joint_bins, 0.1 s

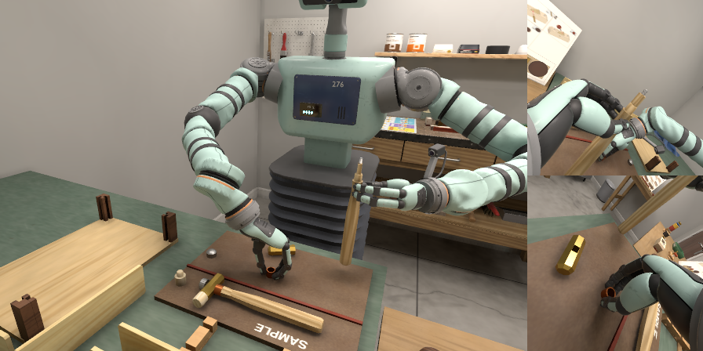R joints 72 19 -64 54 122 -74 -43, 530 36 882, 1 1 -100, -16 99 0, 11, tips 12 26 105, 20 51 105, 5 50 106. L joints 18 66 -30 117 15 9 130, 462 170 1054, 10 -100 0, -99 -10 -5, 10, tips 14 -29 105, 19 -52 105, 5 -50 105. Torso joints 280. Base. Camera 993 224 1260, -85 -39 -35, -42 91 3

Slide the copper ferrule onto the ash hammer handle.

128 128 128 128 128 128 128 0 128 128 128 128 128 128 128 128 128 128 128 128 128 128 128 128 0 128 128 128 128 128 128 128 128 128 128 128 128 128
